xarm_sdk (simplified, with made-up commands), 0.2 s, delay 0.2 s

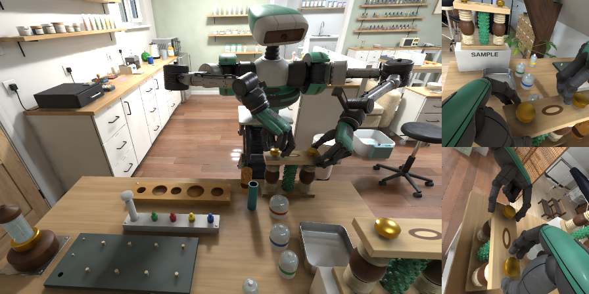R 533 -51 175, 2 -2 -100, 44 90 -1, 39, tips 15 20 124, 24 73 125, 6 74 125, -10 40 66, -22 39 60. L 535 76 152, -1 -71 -71, -100 1 0, 52, tips 16 -13 125, 24 -80 125, 6 -80 125, -10 -43 56, -22 -42 51. Base. Camera 1111 -194 530, -86 -4 -51, -3 100 -2
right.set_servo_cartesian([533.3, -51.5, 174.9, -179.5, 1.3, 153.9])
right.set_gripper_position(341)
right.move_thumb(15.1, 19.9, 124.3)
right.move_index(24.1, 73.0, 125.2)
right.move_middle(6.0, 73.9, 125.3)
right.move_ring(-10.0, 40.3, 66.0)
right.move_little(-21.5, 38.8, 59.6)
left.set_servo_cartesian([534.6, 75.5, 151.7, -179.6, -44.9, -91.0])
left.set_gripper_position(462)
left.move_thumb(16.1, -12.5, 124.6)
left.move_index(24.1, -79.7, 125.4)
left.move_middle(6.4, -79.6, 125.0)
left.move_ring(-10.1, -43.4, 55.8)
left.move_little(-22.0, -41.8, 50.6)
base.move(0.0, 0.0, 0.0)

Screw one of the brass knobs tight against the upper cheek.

right.set_servo_cartesian([531.8, -51.4, 175.2, -179.4, 0.5, 202.6])
right.set_gripper_position(344)
right.move_thumb(15.0, 19.7, 124.3)
right.move_index(24.1, 73.0, 125.1)
right.move_middle(6.0, 74.1, 125.3)
right.move_ring(-10.0, 40.4, 66.2)
right.move_little(-20.8, 38.9, 59.2)
left.set_servo_cartesian([534.3, 75.7, 151.7, -179.6, -44.9, -91.1])
left.set_gripper_position(329)
left.move_thumb(17.2, -41.7, 118.3)
left.move_index(22.5, -64.3, 122.4)
left.move_middle(6.0, -64.3, 121.1)
left.move_ring(-10.2, -43.6, 55.7)
left.move_little(-21.6, -41.8, 50.6)
base.move(0.2, -0.2, 0.0)
